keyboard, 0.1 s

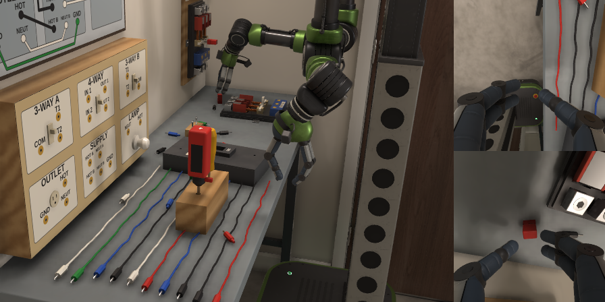R -3 581 2055, -25 97 -4, 14 0 -99, 30, tips 0 -24 146, 12 23 147, -12 23 147. L 161 540 1190, -1 100 -5, -93 1 38, 25, tips 0 21 146, 12 -20 147, -12 -21 147. Base. Camera 1492, 1 38 93, 100 -4 0

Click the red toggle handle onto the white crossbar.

R> f6
